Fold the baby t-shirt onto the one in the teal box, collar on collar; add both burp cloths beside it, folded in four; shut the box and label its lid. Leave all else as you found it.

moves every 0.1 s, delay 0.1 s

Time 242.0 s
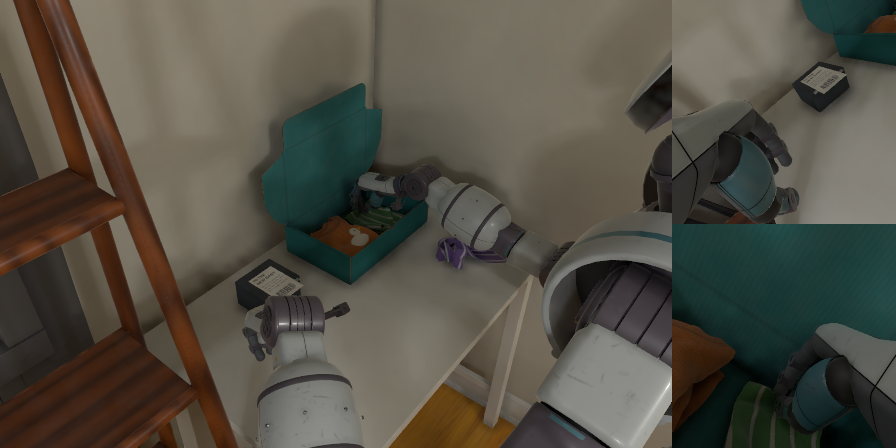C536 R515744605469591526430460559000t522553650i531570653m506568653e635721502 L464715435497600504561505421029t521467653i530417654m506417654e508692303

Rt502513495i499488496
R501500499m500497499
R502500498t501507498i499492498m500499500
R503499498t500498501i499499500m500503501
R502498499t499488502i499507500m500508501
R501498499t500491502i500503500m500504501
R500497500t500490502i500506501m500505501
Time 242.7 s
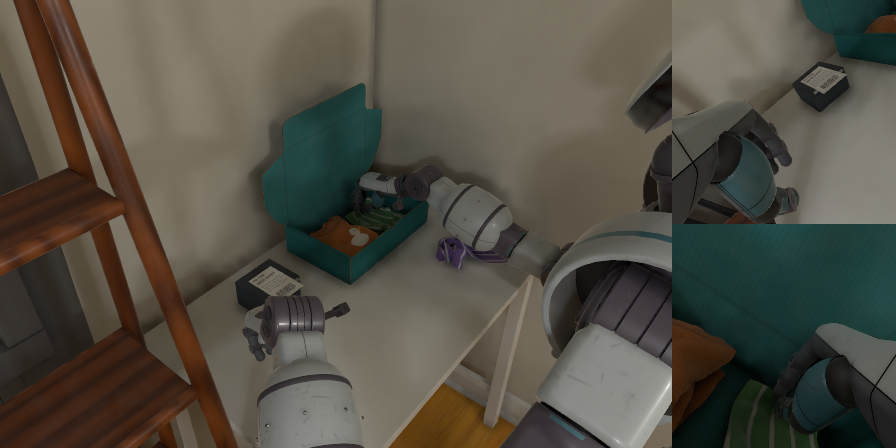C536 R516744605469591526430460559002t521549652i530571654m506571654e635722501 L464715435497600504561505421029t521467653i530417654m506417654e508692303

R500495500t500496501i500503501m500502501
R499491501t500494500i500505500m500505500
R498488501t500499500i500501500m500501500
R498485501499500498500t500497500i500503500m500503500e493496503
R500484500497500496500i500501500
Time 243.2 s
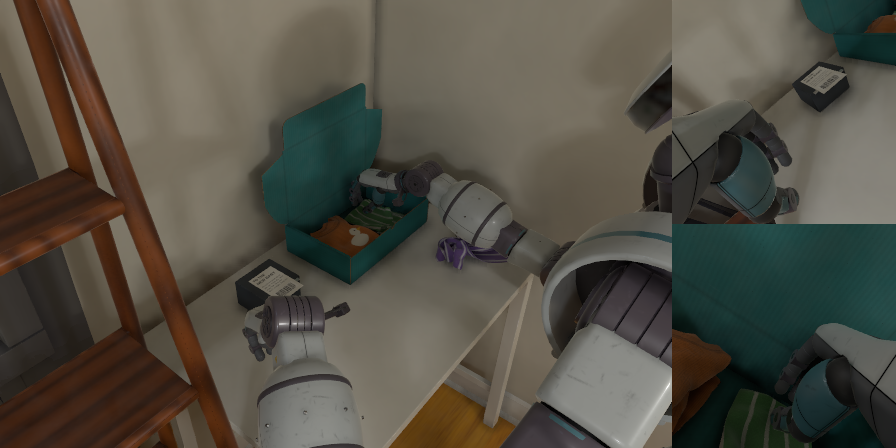C536 R515740605469591526430460559019t521538653i530578655m506577654e635721502 L464715435497600504561505421029t521467653i530417654m506417654e508692303

R501483499495500494500t500495500i500505500m500505500
R504484497494500492500t500499500i500501500m500501500
R506484495493500491500t500497500i500503500m500503500
R509483493493500491500t500499500i500501500m500501500
R511483491493500491500t500495500i500505500m500505500
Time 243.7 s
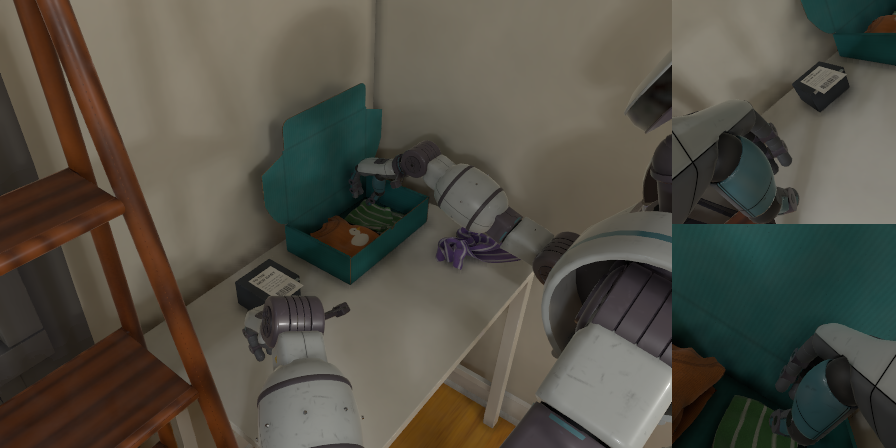C536 R517732603480596518427473562026t521535653i530581655m506581654e631717507 L464715435497600504561505421029t521467653i530417654m506417654e508692303

R513482490493500491500t500499500i500501500m500501500
R512485491493500493500t500496500i500503500m500503500
R509489494495500495500t500496500i500504500m500504500
R504495497497500497500
R501498499499500498500
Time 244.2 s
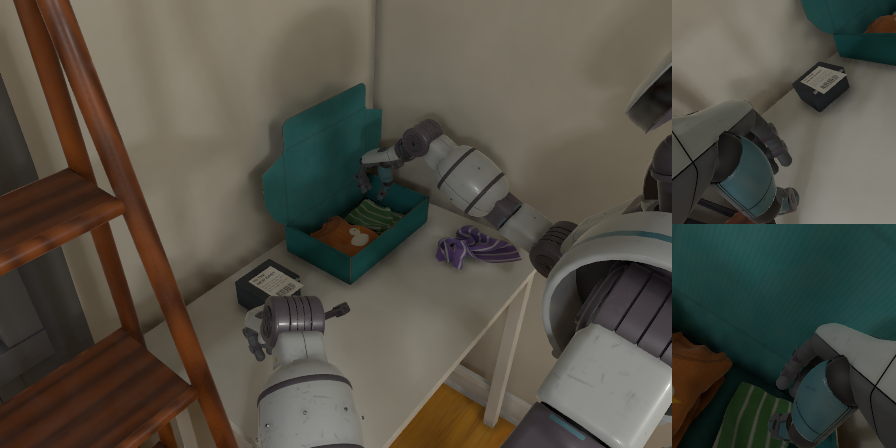C536 R523724598492599506424490564035t521530653i530586655m506586655e630713512 L464715435497600504561505421029t521467653i530417654m506417654e508692303

hold
hold
R505503504500499501500t501498500i500502500m500502500
R510505508501498501500t501499500i500501500m500501500
R516509513501497502500t500496500i500504500m500504500
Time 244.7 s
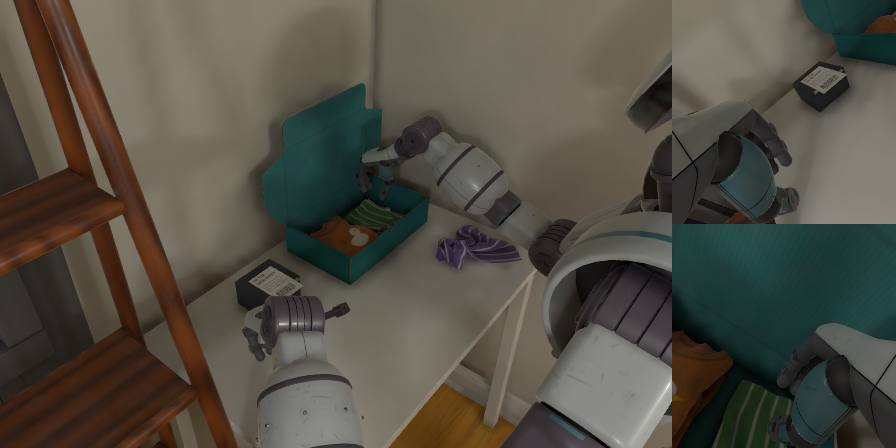C536 R524724598493600506424491564040t521528653i530589655m506589655e630713513 L464715435497600504561505421029t521467653i530417654m506417654e508692303

R519511516501496502500t500498500i500501500m500501500
R519513516502496502500t500496500i500503500m500503500
R515512512502496503500t500499500i500501500m500501500
R511513508501496503500t500496500i500504500m500504500
R506512505501497502500t500494500i500506500m500506500
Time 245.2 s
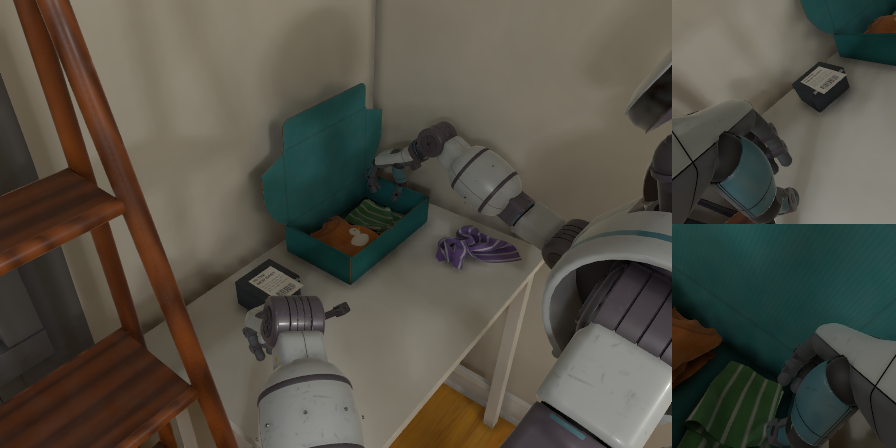C536 R534730606489599508420486558048t521524653i530592655m506593655e641714514 L464715435497600504561505421029t521467653i530417654m506417654e508692303

R503514502501498501500t500494500
R500514500
R500514500
R499513500
R500511500
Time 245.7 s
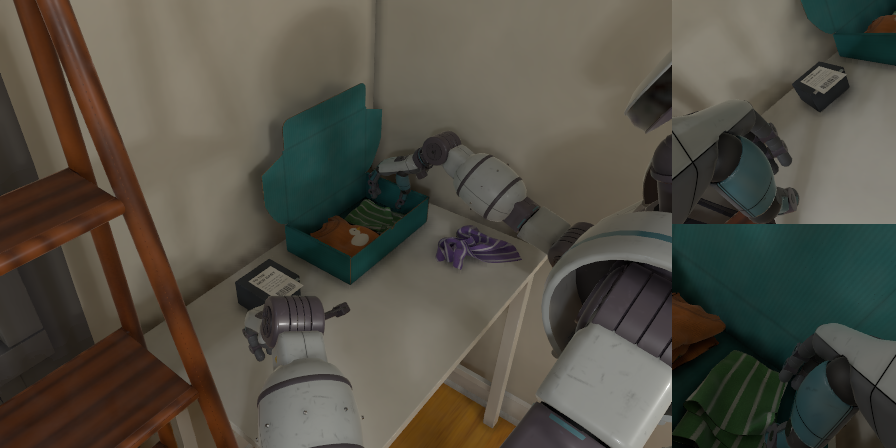C536 R535737607487599509419484556060t521518653i530598655m506598655e642716512 L464715435497600504561505421029t521467653i530417654m506417654e508692303

R500509500
hold
hold
hold
hold
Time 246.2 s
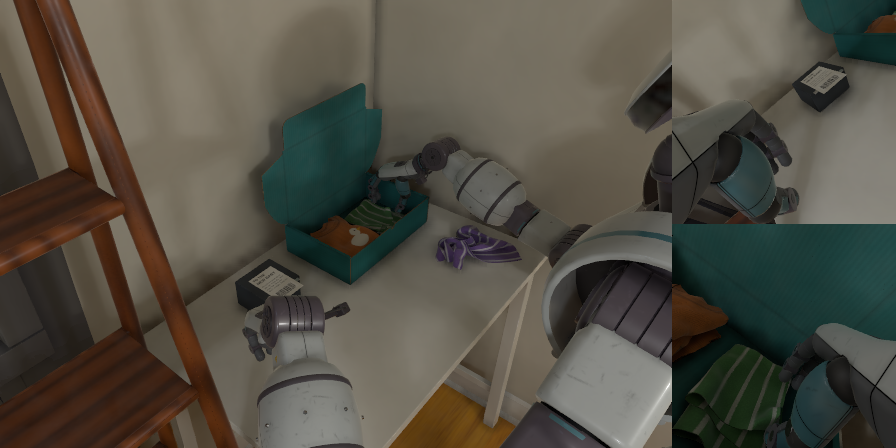C536 R535740607487599509419484556060t521518653i530598655m506598655e642716512 L464715435497600504561505421029t521467653i530417654m506417654e508692303

R499501500t500501500i500499500m500499500
R498501500t500503500i500498500m500498500
R496501500t501504500m500499500
R495501500t501509499i500496499m500498499
R495501500t500502500i500497500m500497500
R495501500t500502500i500497500m500498500
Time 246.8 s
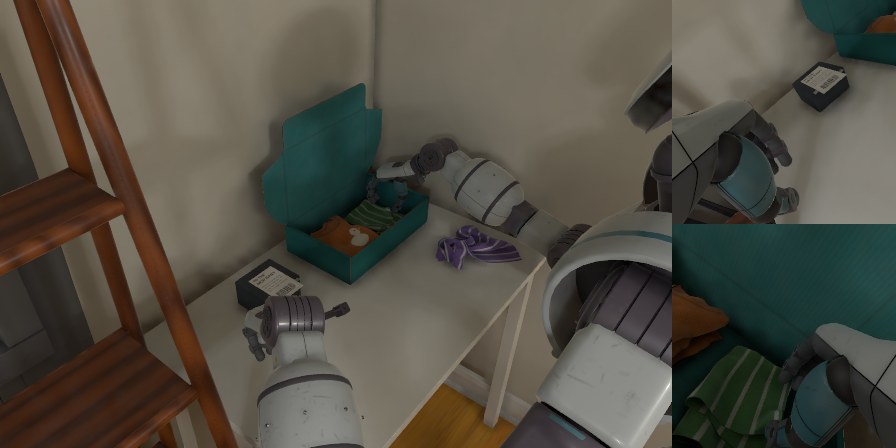C536 R533741607487599509419484556050t522525653i530594654m506596654e641716512 L464715435497600504561505421029t521467653i530417654m506417654e508692303

R495501500t500508499i500493499m500496499
R495501500t500501500i500498500m500498500
R495501501t500501500i500498500m500496500
R495501501t500500501i500498501m500496501
R495502501i500496500m500496500
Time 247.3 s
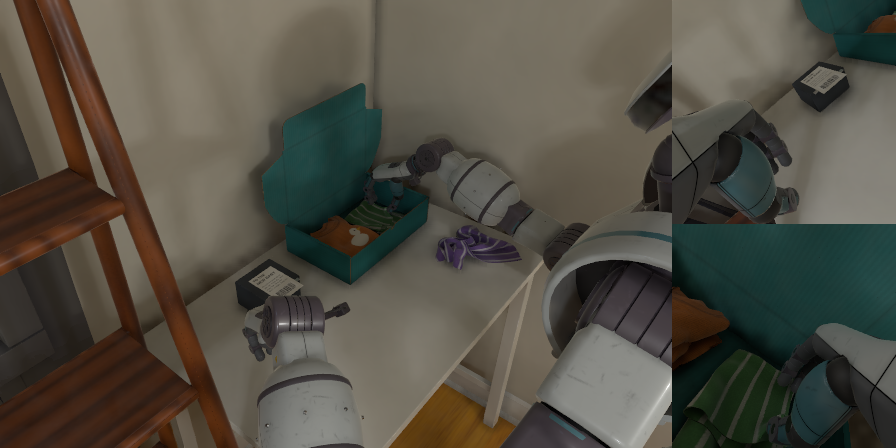C536 R530741607487599509419484556042t522527653i530589654m506590654e638715512 L464715435497600504561505421029t521467653i530417654m506417654e508692303

R496502500t500502500i500499500m500499500
R497501500t500511498i500494499m500496499
R497500500t500502500i500498500m500497500
Rt500505499i500496499
Rt500496501i500502501
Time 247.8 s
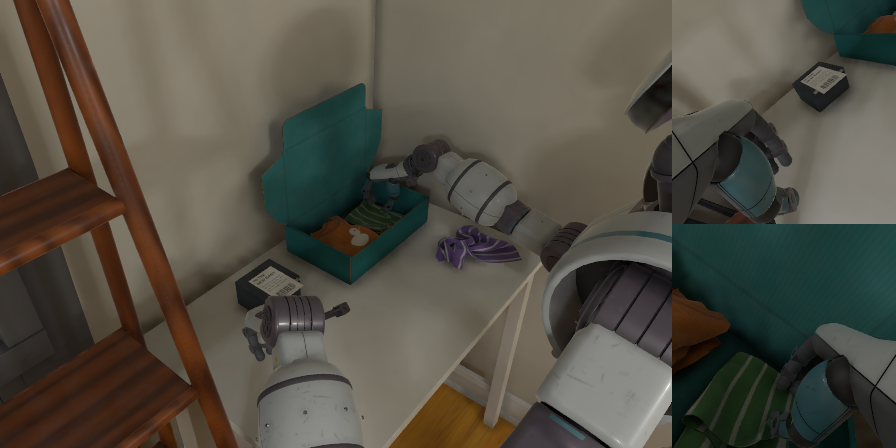C536 R528742607487599509419484556031t522533653i530584654m506586654e637715512 L464715435497600504561505421029t521467653i530417654m506417654e508692303

hold
hold
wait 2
R500502500
R500504500
R500505500
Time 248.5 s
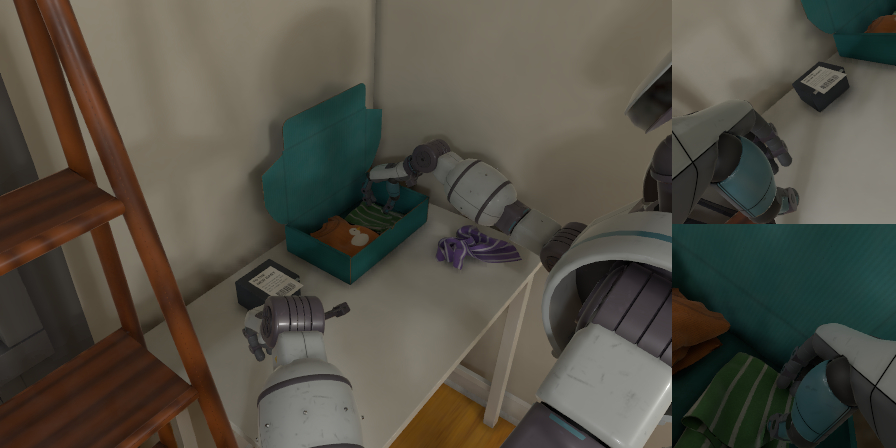C536 R528742607487599509419484556035t522531653i530586655m506586654e637715512 L464715435497600504561505421029t521467653i530417654m506417654e508692303

R500504500t500499500i500501500m500501500
R501502500t500497500i500502500m500503500
R503501500t500499500i500501500m500501500
R505500500t500496500i500503500m500504500
R506500499t500499500i500501500m500501500
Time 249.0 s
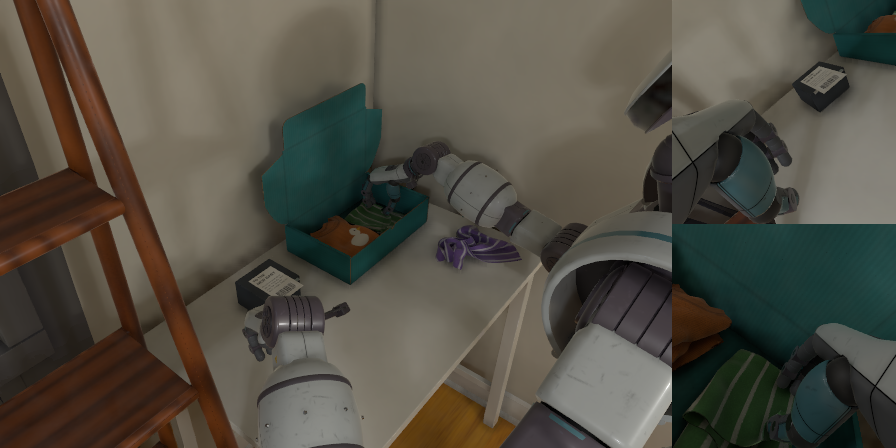C536 R529744607487599509419484556038t522529653i530588655m506588654e638715512 L464715435497600504561505421029t521467653i530417654m506417654e508692303

R507500499t500496500i500504500m500504500
R507500500t500499500i500501500m500501500
R507500500t500496500i500503500m500504500
R506499500t500499500i500500499m500501500
R504499499t500496500i500504500m500503500
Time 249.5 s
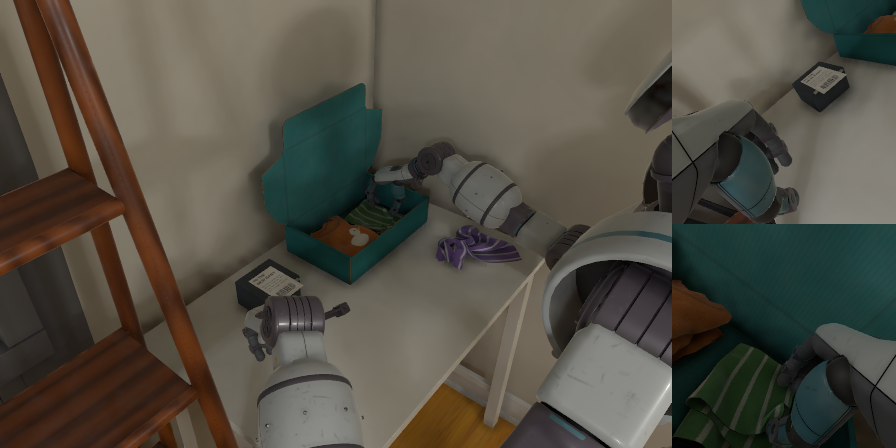C536 R532744607487599509419484556045t521526653i530591655m506591654e641716511 L464715435497600504561505421029t521467653i530417654m506417654e508692303

R502498499t500493500i500507500m500506500
R501497499
R500493499
R499489499
R498485498e495499501
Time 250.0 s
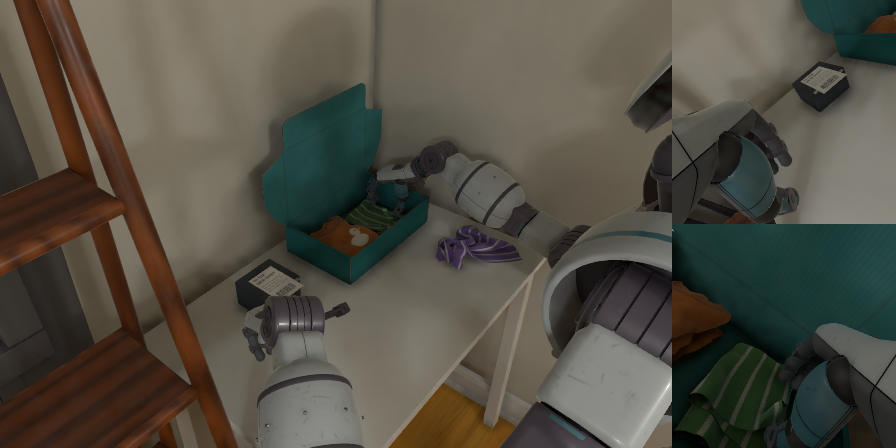C536 R533741606487599509419484556060t521518653i530598655m506598654e642716512 L464715435497600504561505421029t521467653i530417654m506417654e508692303

R498486497
R498489498
R499495499 L500500500
hold
hold
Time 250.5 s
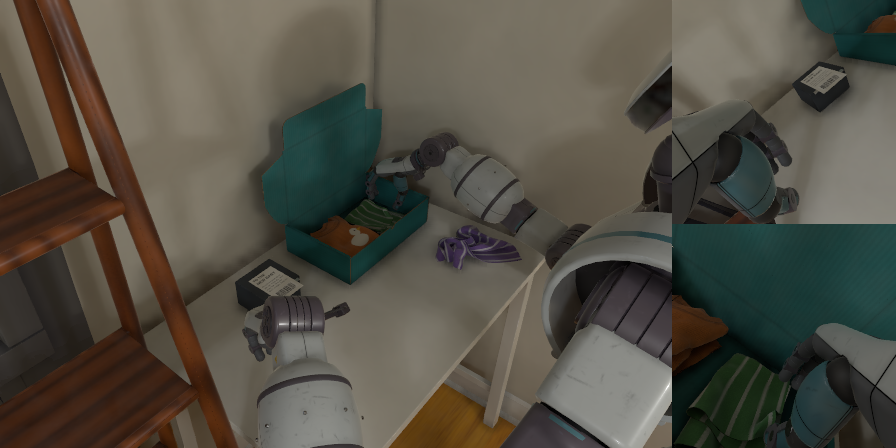C536 R532736605487599509419484556060t521518653i530598655m506598654e640716512 L464715435497600504561505421029t521467653i530417654m506417654e508692303

hold
R500502501t500501500i500499500m500499500
R499504502t500503500i500498500m500498500
R499508503t500504500m500499500
R498510504t501509499i500495499m500498499
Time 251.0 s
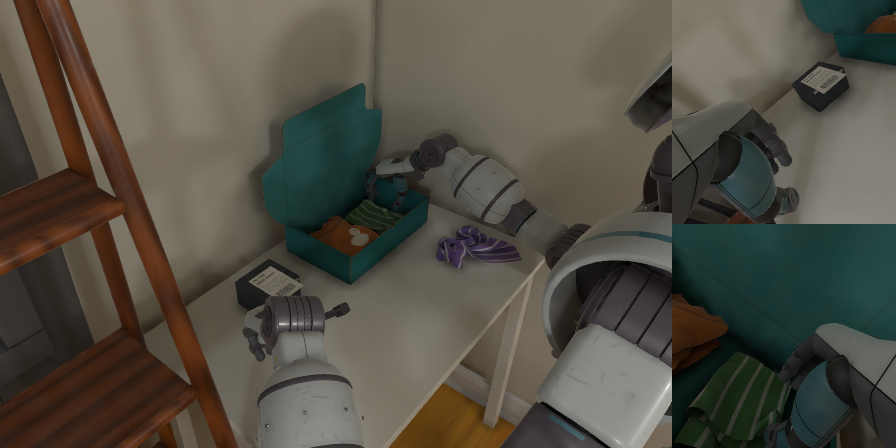C536 R532737606487599509419484556057t521520653i530597655m506597654e640716512 L464715435497600504561505421029t521467653i530417654m506417654e508692303

R499510503t500502500i500497500m500497500
R499508502t500502500m500499500
R500508501t500508499i500494500m500496500
R499508501t500501500i500497500m500498500
R499507501t500499500m500499500
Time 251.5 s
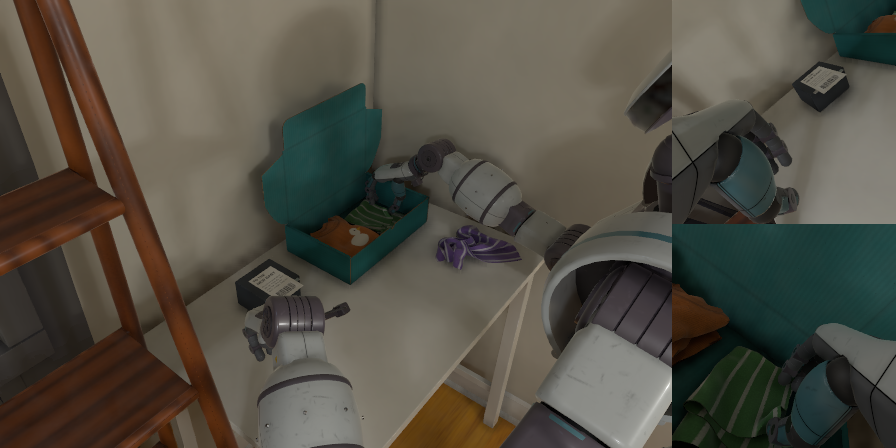C536 R532742607487599509419484556043t522528653i530591655m506593654e640716512 L464715435497600504561505421029t521467653i530417654m506417654e508692303

R499506501m500498500
R500505500
hold
R501501500
hold
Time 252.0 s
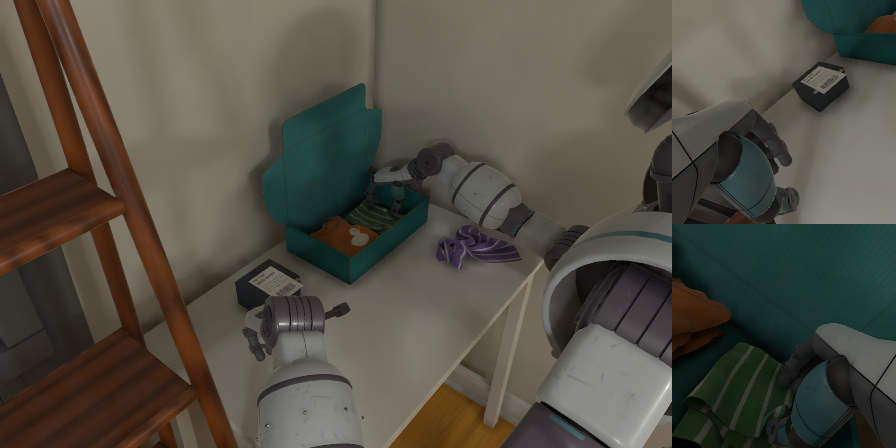C536 R532744607487599509419484556045t521526653i530591655m506591654e639716511 L464715435497600504561505421029t521467653i530417654m506417654e508692303

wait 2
R500498500
R500496500
R499494501
R499494501
R498496501
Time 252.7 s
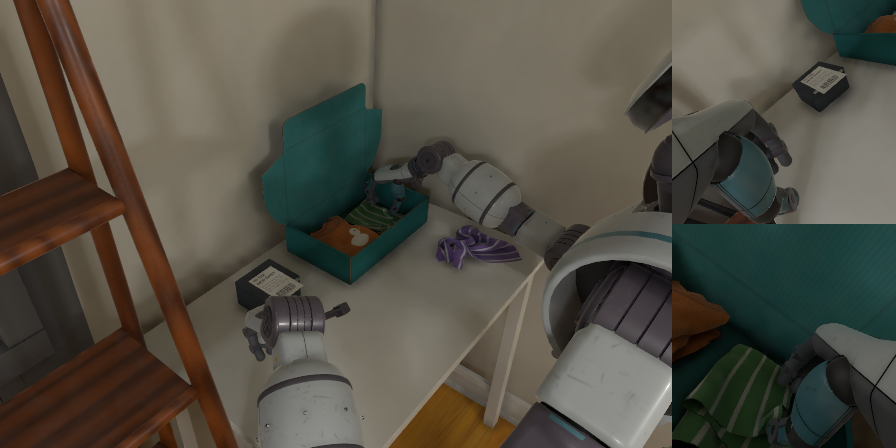C536 R532743607487599509419484556045t522526653i530591655m506591654e639716512 L464715435497600504561505421029t521467653i530417654m506417654e508692303

R497499502
R495500503
R493500503
R493501503
R494502504
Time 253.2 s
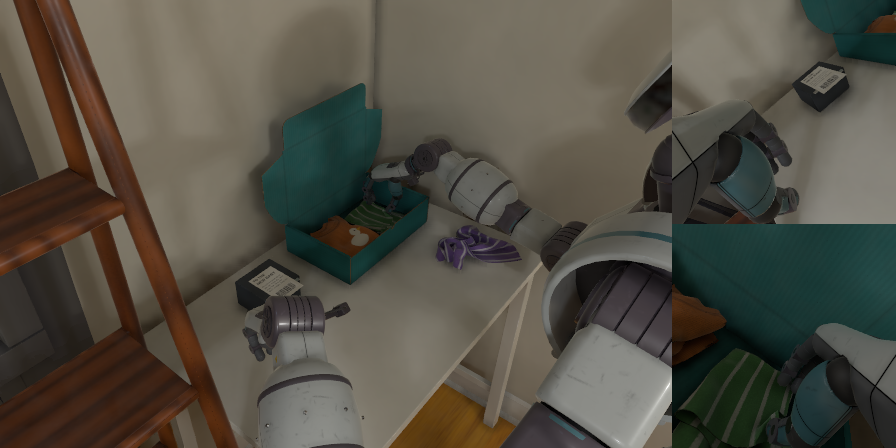C536 R529742609487599509419484556045t522525653i530591655m506591654e637715513 L464715435497600504561505421029t521467653i530417654m506417654e508692303

R495503503
R496505502
R498506501
R499506501
R500505500
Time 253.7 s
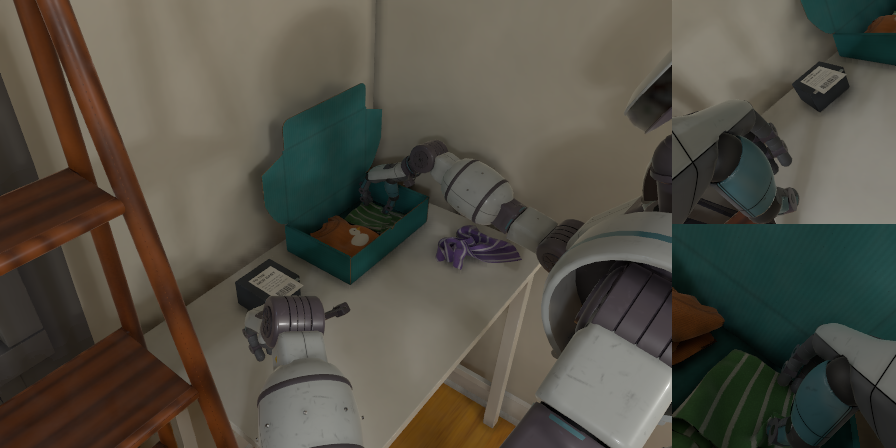C536 R527744610487599509419485556045t522525653i530591655m506591654e635713513 L464715435497600504561505421029t521467653i530417654m506417654e508692303

R500505500
hold
Rt499500501
hold
hold
R500504500
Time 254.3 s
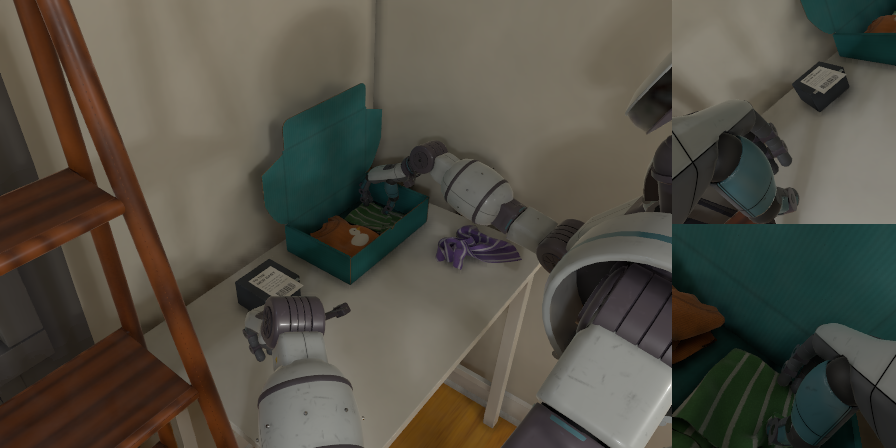C536 R527745610487599508419485556045t521526653i530591655m506591654e635713513 L464715435497600504561505421029t521467653i530417654m506417654e508692303

R501503499t500499500
R502503499
R503503499
R504502498t500497500
R505502497
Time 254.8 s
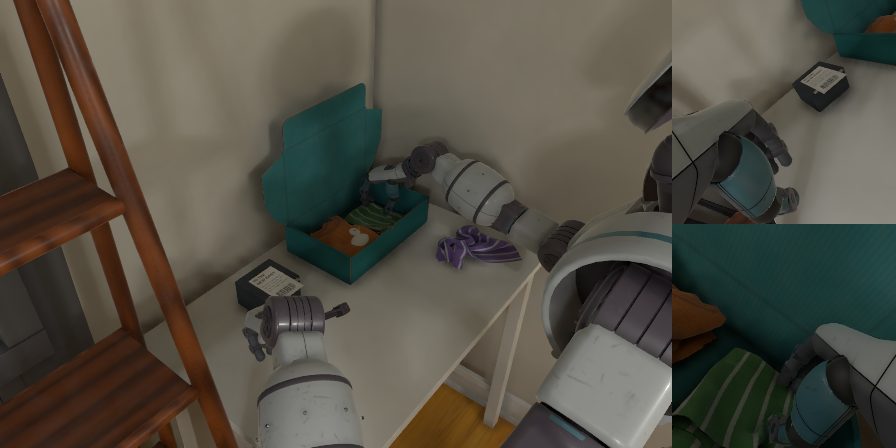C536 R528745610487599509419485556043t522528653i530591655m506591654e636714513 L464716435497600504561505421029t521467653i530417654m506417654e508692303

R505502498t499496501
R505502498t499495501
R505502498
R506503498
R506503498t500495500
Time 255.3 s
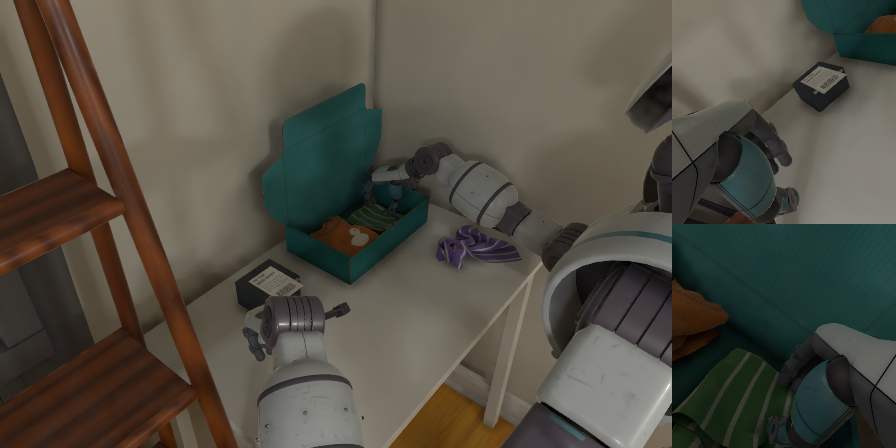C536 R530744608487599509419484556044t521527653i530591655m506591654e638715512 L464715435497600504561505421029t521467653i530417654m506417654e508692303

R506503497
R505503498
R504503499t500495501
R503503499
Rt500495501
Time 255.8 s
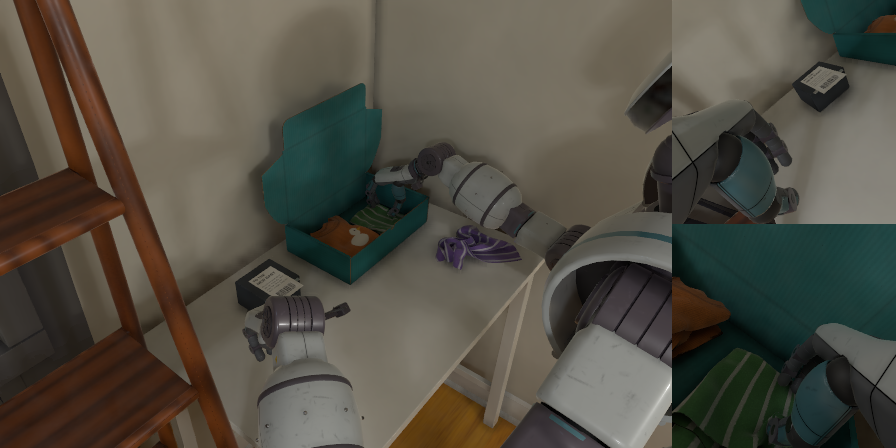C536 R532745607487599509419484556045t521526653i530591655m506591654e640716511 L464715435497600504561505421029t521467653i530417654m506417654e508692303

hold
hold
R500504500499499499500
R500504500499499498500t500494500
R500504500498499497500
R500504500497499496500
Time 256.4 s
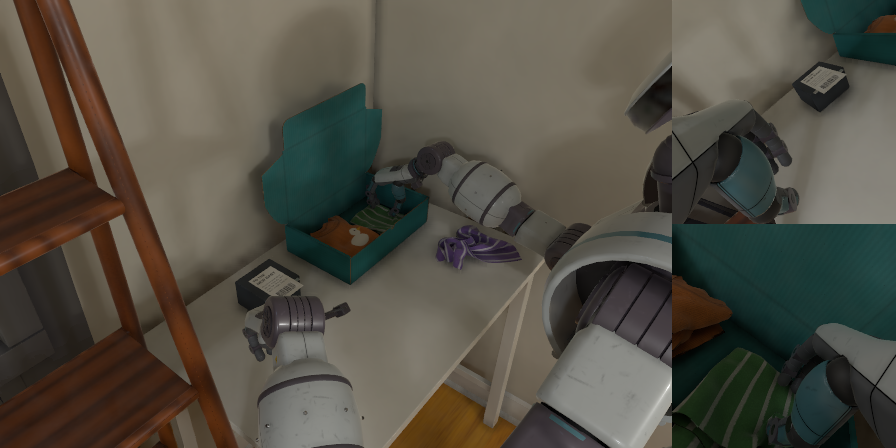C536 R532745607489599508418487555045t521526653i530591655m506591654e640715512 L464715435497600504561505421029t521467653i530417654m506417654e508692303

R499505500497498495500t500495501
R499504500497498495500t500497501i500499500
R499504500498499496500t500504500i500497500m500499500
R500504500498499497500t500509499i500494499m500498500
R500503500m500497500
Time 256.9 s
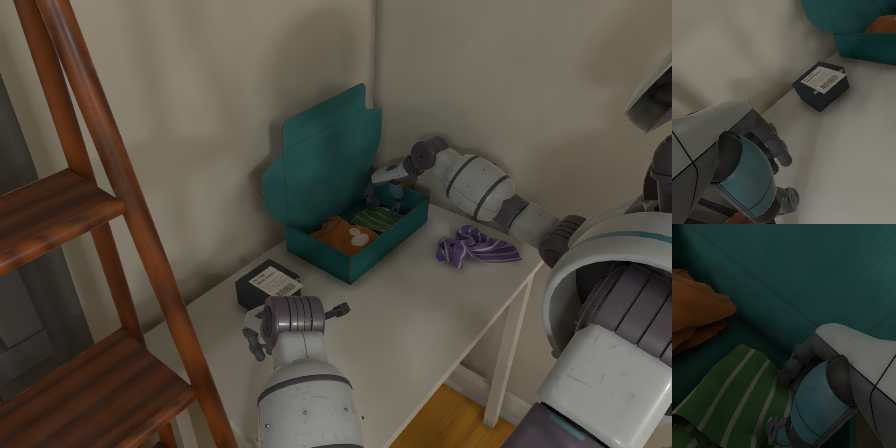C536 R532745607497600502416496554044t521525653i530589655m506590654e637712516 L464715435497600504561505421029t521467653i530417654m506417654e508692303

R499503501500500500500t500506499
Rt500502500m500498500
Rt500500501
Rt500499500
Ri500500501
Rm500499500
R501502499t500499500i500502500m500501500
Rt500496500i500505500m500503500
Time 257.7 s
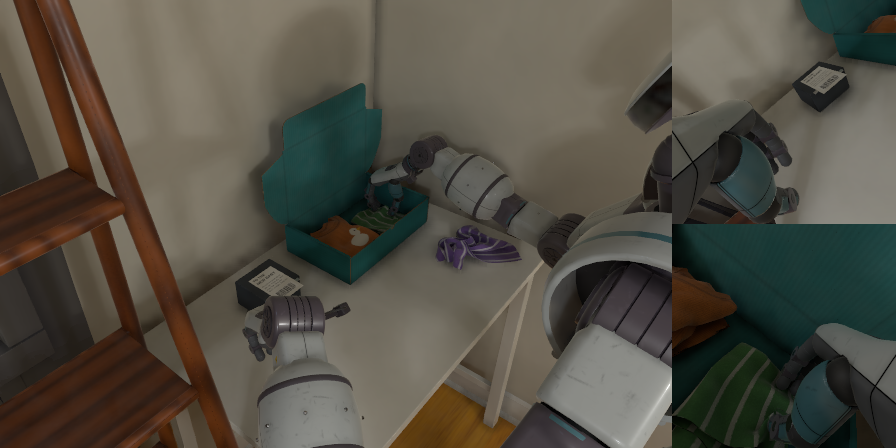C536 R532746607497600502416497553036t521530652i530585654m506587654e636711516 L464715435497600504561505421029t521467653i530417654m506417654e508692303

Rt500494500i500506500m500504500
Rt500494501i500505501
Rt500495501i500504500m500503500
Rt500494501i500503500m500503501
R501503499t500493501i500504500m499504501
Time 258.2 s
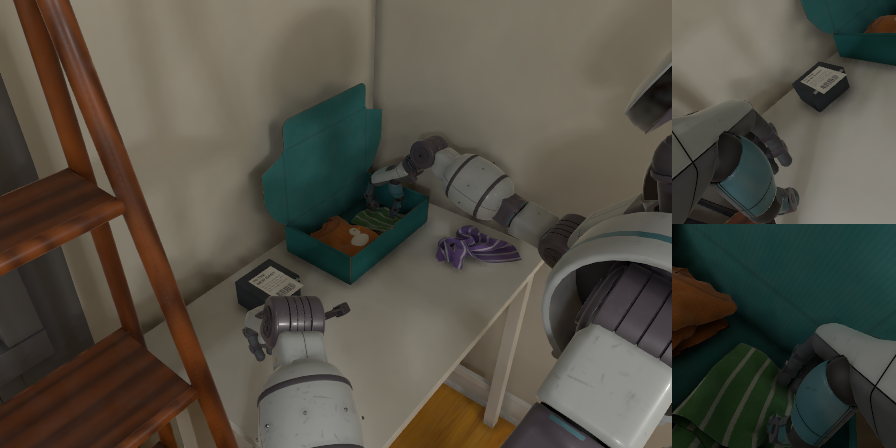C536 R532746607497600502416497554045t521526653i530592655m506592654e636711516 L464715435497600504561505421029t521467653i530417654m506417654e508692303

Rt500493501
R502503499t500491500i499504500m500504500
R503503499
R503503499t501490500i500504500m500505500
R502503498i500502500
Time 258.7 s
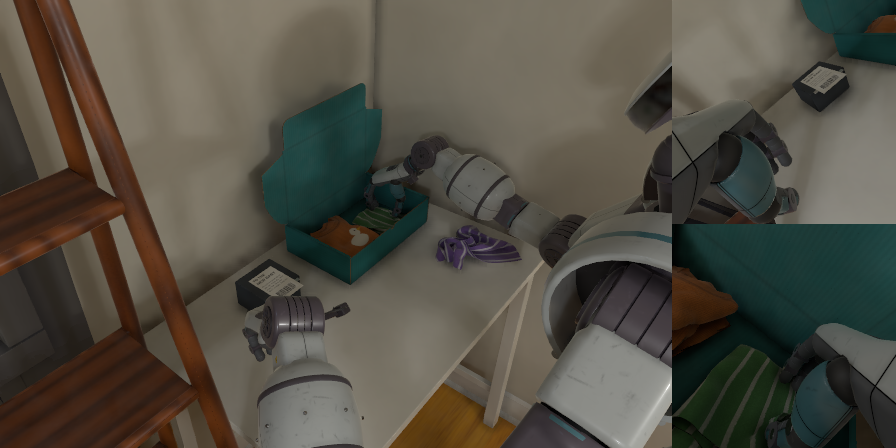C536 R533746607497600502416497554056t521520653i529597655m506597654e637712516 L464716435497600504561505421029t521467653i530417654m506417654e508692303

R502503498t501491500
R502503499t501492500i500501500
R503502499t501492500i500502500
Ri500503500m500501500
R503502499t500494500i500503500m500502500
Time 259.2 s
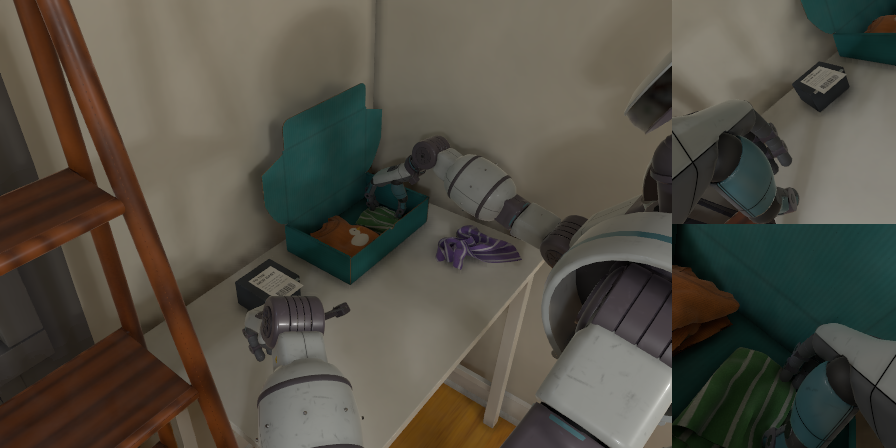C536 R534746606498600502416497554067t522512653i529599655m505600655e638712516 L464715435497600504561505421029t521467653i530417654m506417654e508692303

R503502498i500503500m500503500
Rt500495500i500503500m500503500
R502502499
R503502499t500495500i500503500m500503500
Ri500503500
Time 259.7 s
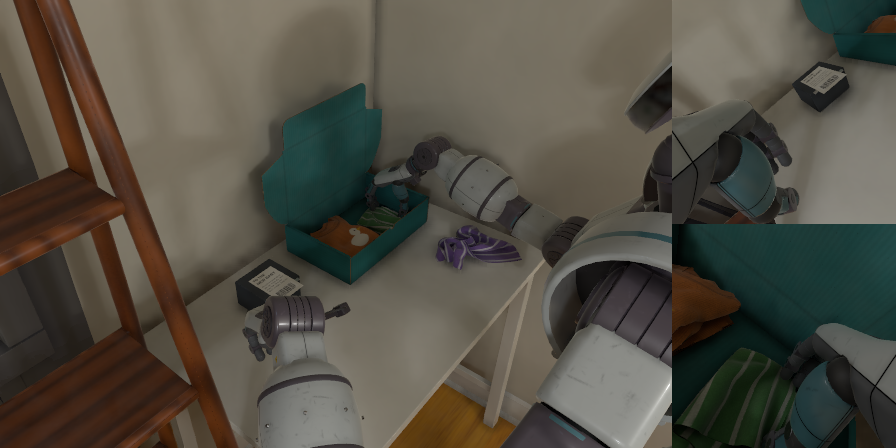C536 R535746605497600502416497554074t522508653i529603655m505603655e639713515 L464715435497600504561505421029t521467653i530417654m506417654e508692303

R502502499i500503500m500502500
R502502499t500497500i500503500
Rt500499501
Ri501500500
Rt500500501
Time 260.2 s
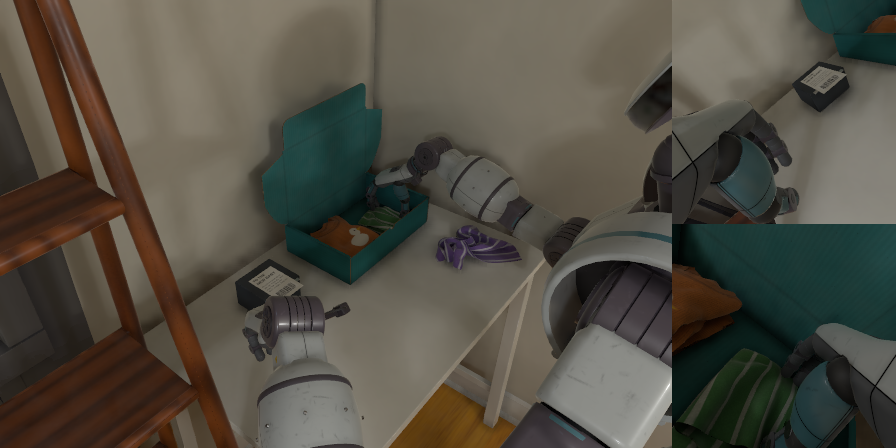C536 R535746605497600502416497554079t521507654i530607655m505606654e639713515 L464715435497600504561505421029t521467653i530417654m506417654e508692303

Rt500503500i500497500m500498500
Rt501512499i499492500m501496499
Rt501521498i499487499m501493499
Rt501522498i500487499m500492499
Rt501514498i500491499m500492499
Rt500505499i500494500m500492500
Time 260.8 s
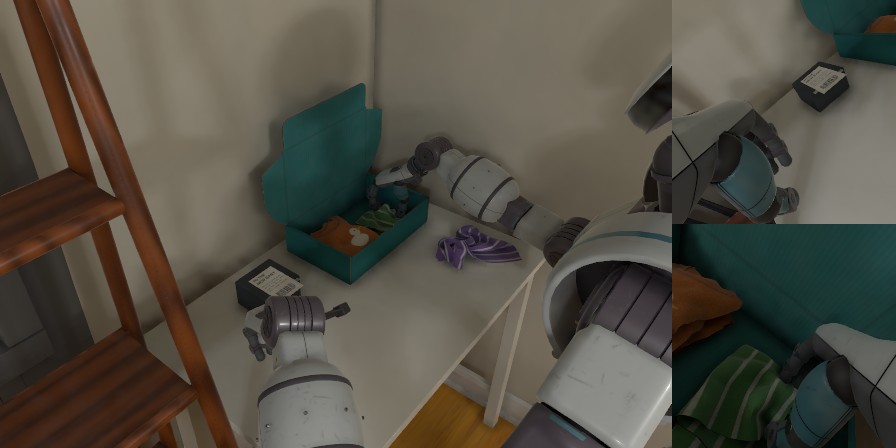C536 R535746605498600502416497554051t522525653i529593654m506599653e639713515 L464715435497600504561505421029t521467653i530417654m506417654e508692303

Rt500500501i500497500
Rt500498501m500496501
Rm500497501
Rm500497500
Ri500499501
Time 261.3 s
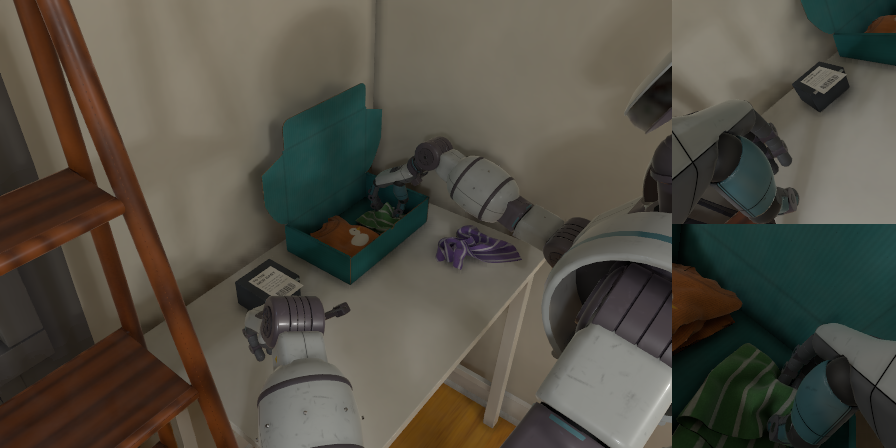C536 R535746605497600502416497554039t522529652i530588654m506589654e639713515 L464715435497600504561505421029t521467653i530417654m506417654e508692303

Rt500497501
hold
Rm500499501
Rm500498501
Rt500499500i500499500
Rm500498500
hold
Ri500499500
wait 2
R499502501
R498502502
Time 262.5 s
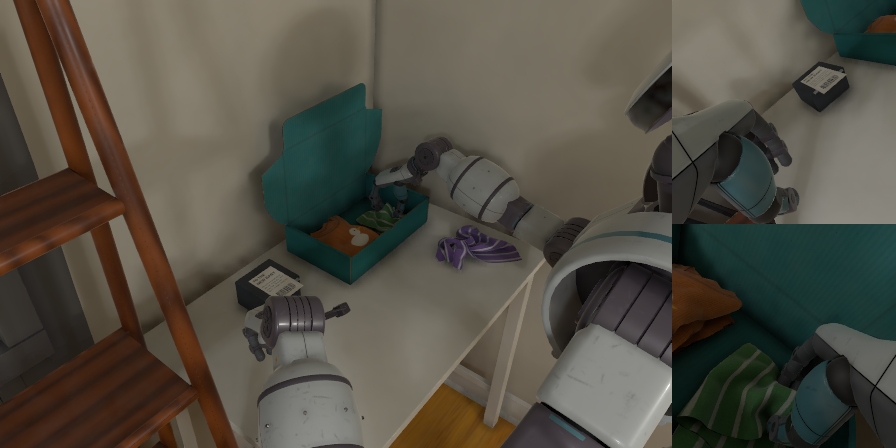C536 R535746605497600502416497554037t522528653i529586655m506585655e639713515 L464715435497600504561505421029t521467653i530417654m506417654e508692303

R497502502t499494500i500506500m500507500
R496502503t499499500i500503500m500503500
R495502503t500497500i500506500m500506500
R495502503t500500501i500502500m500502500
R495502502t500496501i500505500m500505500
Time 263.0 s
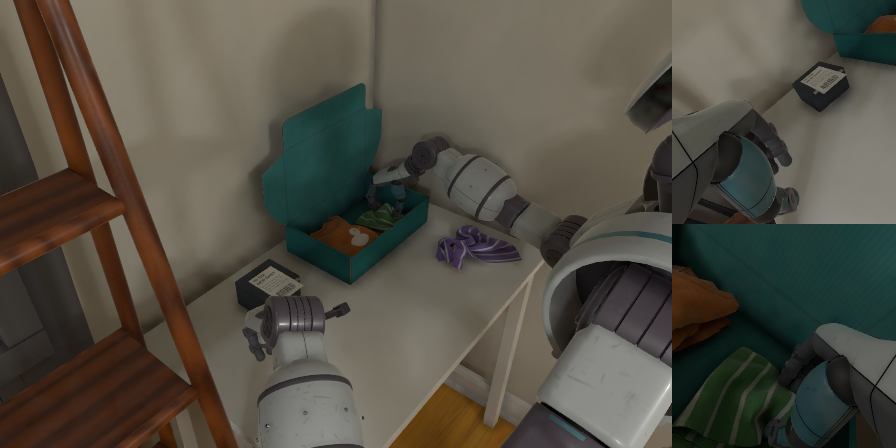C536 R533746606498600502416497554048t521523653i529591655m506591655e638712516 L464715435497600504561505421029t521467653i530417654m506417654e508692303

R496502502t500499500i500502500m500502500
R496503502t500497500i500505500m500505500
R495503502t500501500i500501500m500502500
R495502502t500498500i500504500m500504500
R496503501t500501500i500502500m500502500
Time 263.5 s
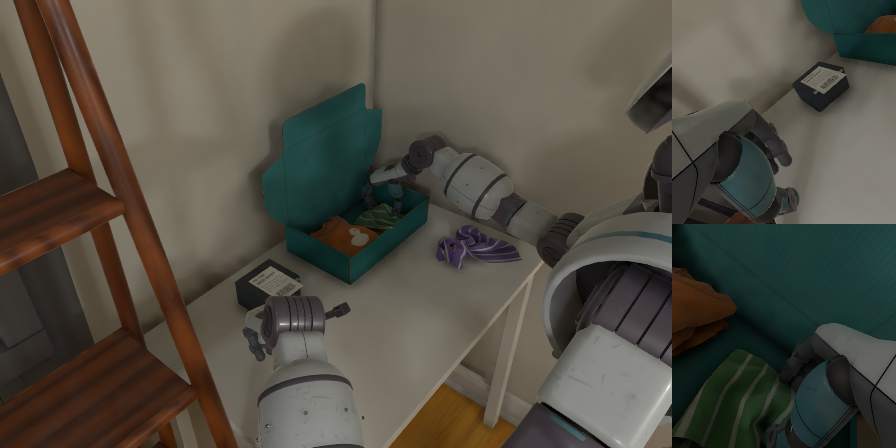C536 R531746607498600502416497554059t521517654i530596655m506596655e635711517 L464715435497600504561505421029t521467653i530417654m506417654e508692303

R497503501t501497499i500505500m500505500
R497502500t501500499i500502500m500502500
R497502500t501498500i500504500m500504500
R497502500t501499500i500502500m500502500
Rt501496500i500505500m500505500
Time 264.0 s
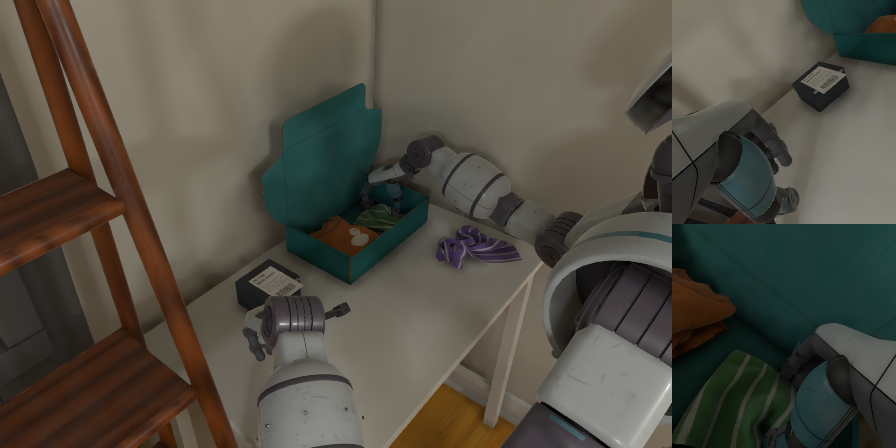C536 R530746608498600502416497554069t521512653i530601655m506602655e634710517 L464715435497600504561505421029t521467653i530417654m506417654e508692303

R498502500t502499500i500502500m500502500
Rt502496500i500505500m500504500
R498501499t502494500i500505500m500505500
Rt502493500
hold
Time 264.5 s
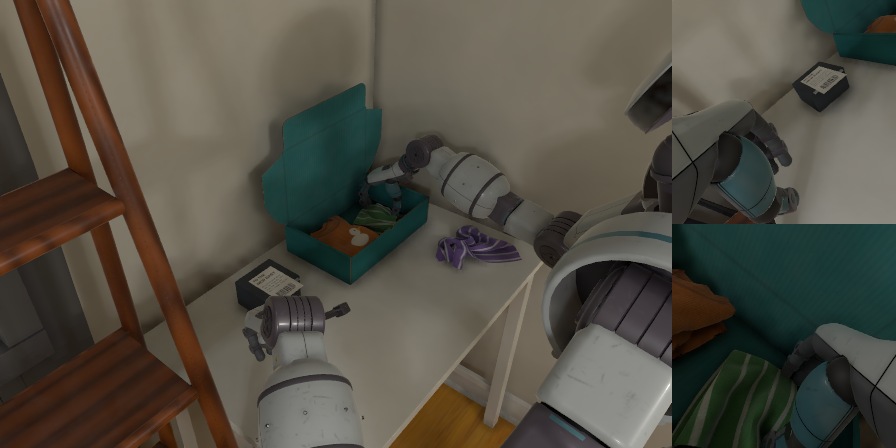C536 R529746608498600502416497553081t521507653i530608655m506609655e633710517 L464715435497600504561505421029t521467653i530417654m506417654e508692303

hold
R500500500t501497501i500501500m500501500
R500497500
R500493499t501498500i500501500
R499489499t500497500i500501500
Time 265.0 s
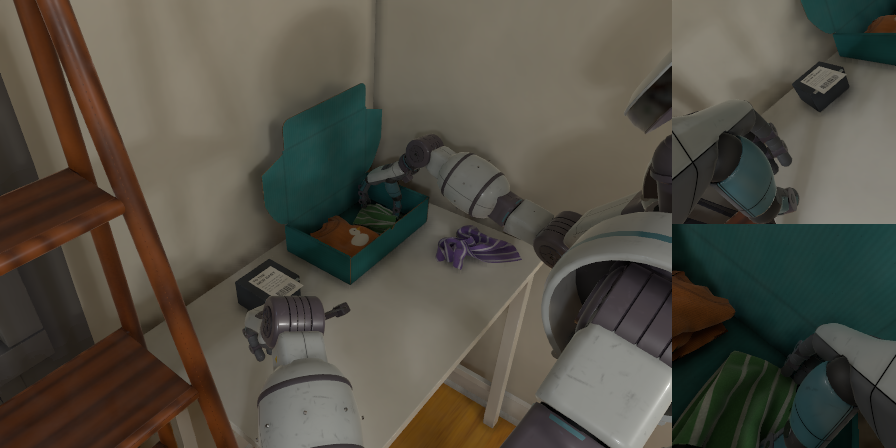C536 R530745608498600502416497554086t522503654i530609655m506610655e634710517 L464716435497600504561505421029t521467653i530417654m506417654e508692303

R499486498500501501500t499504500i500497500m500498500
R499485495501502501500t499511500i500493500m500496499
R499484491501503501500t500518500i500490500m500494499
R498482488501504501500t500499500i500504500m500502500
R497481487500504501500
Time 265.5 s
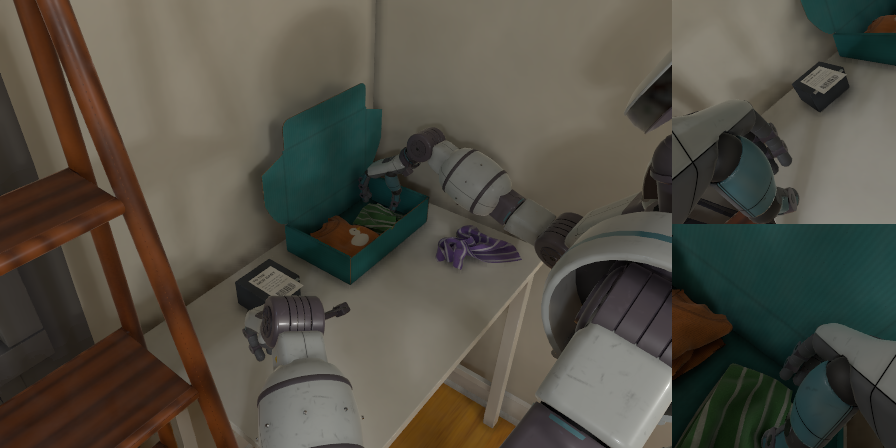C536 R529737605496600503418495556068t522515654i530602655m506605654e634711517 L464715435497600504561505421029t521467653i530417654m506417654e508692303

R498485488500502501500
R499489491500501501500
R500495496m500501500
hold
hold
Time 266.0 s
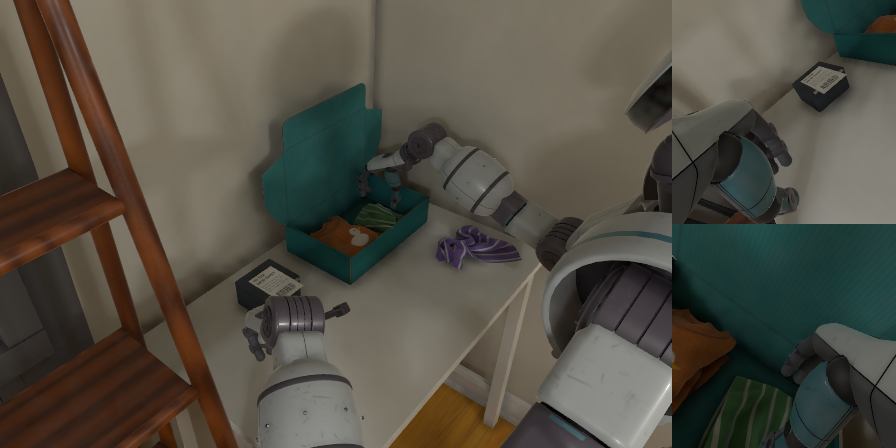C536 R528731601494600504420493559083t521506654i530610655m506610654e635712515 L464715435497600504561505421029t521467653i530417654m506417654e508692303

hold
R499498497501504500500t500501500i500499500m500499500e496503494
R498497494501507500500t500503500i500498500m500498500e494506490
R496496490500511500500t500500499i500499500m500499500
R495496488500514500500t500503500i500497500m500496500
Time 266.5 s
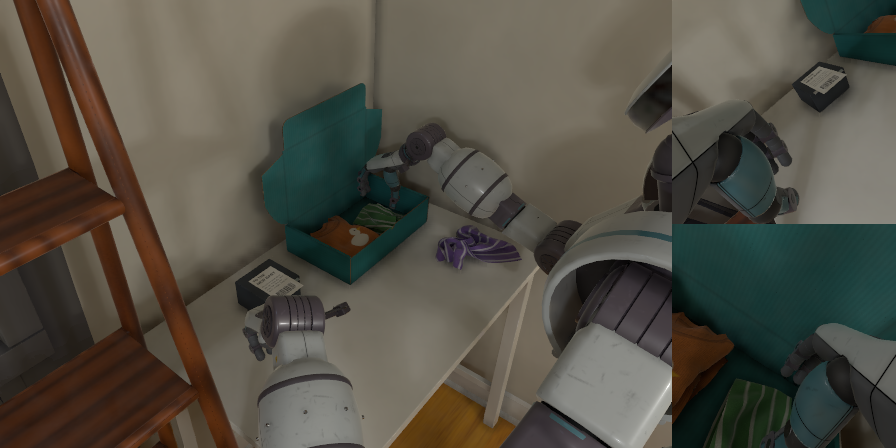C536 R527730599495600504425493566080t522508653i530608655m506609654e632714511 L464716435497600504561505421029t521467653i530417654m506417654e508692303

R494495487500515500500t500504500i500496500m500495500
R494496487500516500500t500505500i500496500m500495500
R495495487501516500500t500504500i500496500m500495500
R495495486501515500500t500504500i500495500m500495500
R494495486500515499500t500504500m500495500e491501493
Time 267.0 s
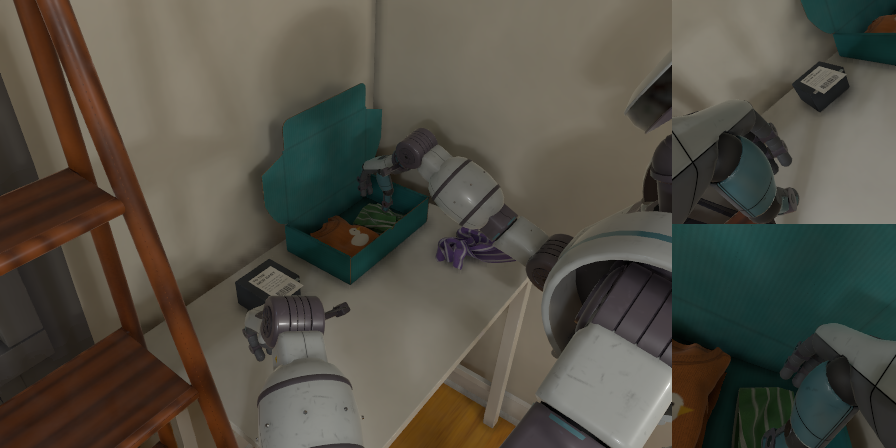C536 R524727593495600506445492583070t522513653i530603655m506602655e627718505 L464715435497600504561505421029t521467653i530417654m506417654e508692303

R494495487500516499500t500504500i500495500m500495500e494498501
R494494488501516500500t500504500i500495500m500496500e492498499
R495496487500515500500t500504500i500495500m500495500e492498499
R494494486500515500500t500504500i500495500m500496500e493495504
R495495487500515499500t500504500i500495500m500496500e493493506
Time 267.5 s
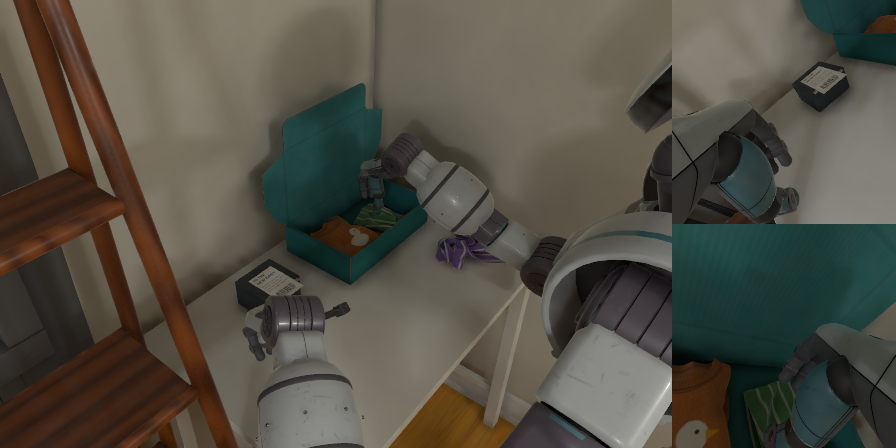C536 R521724586497600507471492595056t522519653i530595655m506594655e622718502 L464715435497600504561505421029t521467653i530417654m506417654e508692303

R494495487500515499500t499504500i500495500m500496500e488494501
R494494488500515500500t499504500i500495500m500496500e487494501
R494496487500515500500t500504500i500496500m500496500e488493505
R495496488500515499500t500504500i500496500m500496500e489491508
R495495490500512499500t500505500e488492504
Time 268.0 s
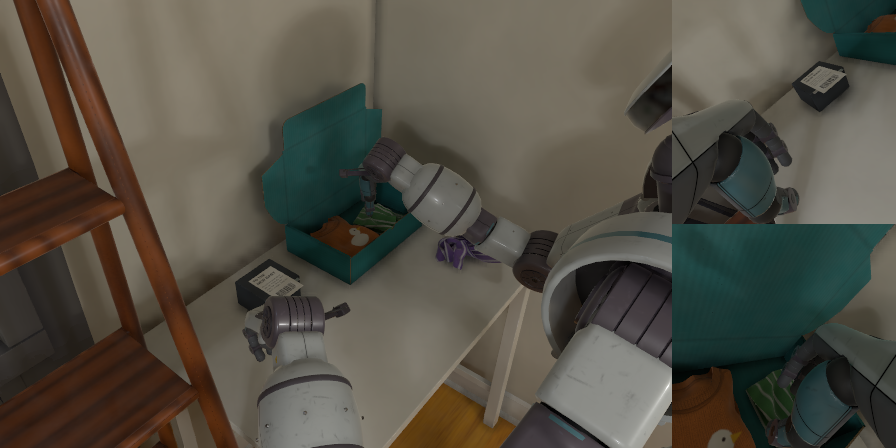C536 R518722579500600509498491600043t521525653i530588655m506588654e618715504 L464716435497600504561505421029t521467653i530417654m506417654e508693303

R497497493500509500500t500505500e489495498
R498498496t500505499i500496499m500498499
Rt501509498i500493498m500496499
Rt500501500i500501500m500500501
Rt500498501m500502501
